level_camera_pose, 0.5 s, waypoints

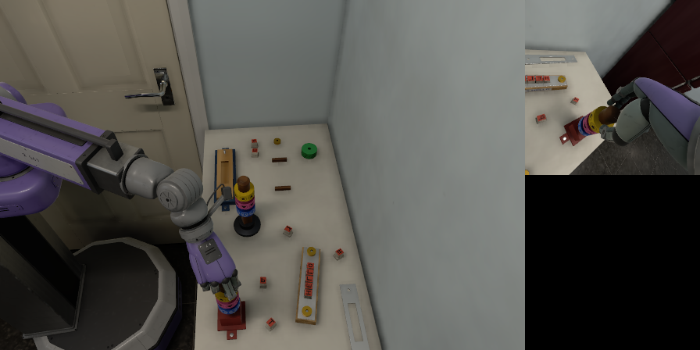R -93 777 356, -1 100 1, 53 2 -85, 39, tips 15 20 122, 24 75 123, 6 75 123, -9 30 74, -18 31 64. Base. Camera 982, -1 77 64, 100 2 0
R477694339499600501553502415039t500500500i500500500m500500500r500500500l500500500 B500500500

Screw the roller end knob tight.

R477694339500600500599500513038t500501500r500502504l500502506 B499500500
